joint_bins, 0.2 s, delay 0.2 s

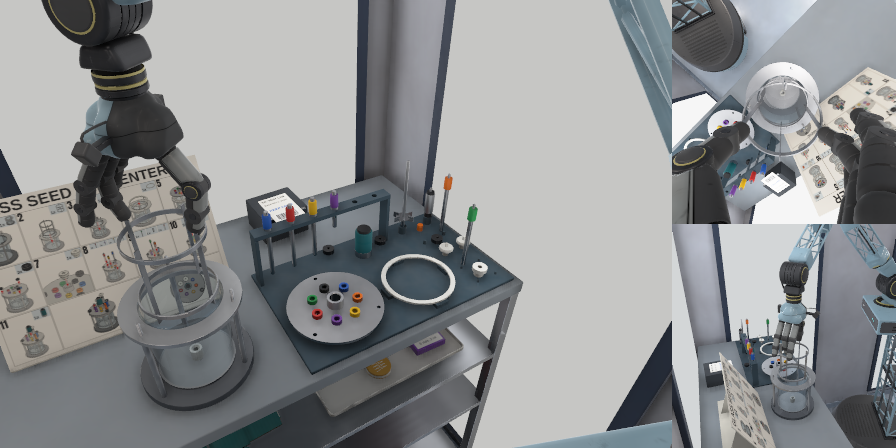R joints -10 38 45 96 -30 58 -2, 578 455 328, 0 1 -100, 40 91 1, 93, tips 0 -59 176, 30 95 176, 0 57 178, -30 99 175. Torso joints 647. Camera 2 285 690, 81 -12 -58, -16 -99 -1

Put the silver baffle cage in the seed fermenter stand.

127 130 127 129 127 126 129 130 128 128 128 128 128 128 128 128 128 128 128 128 128
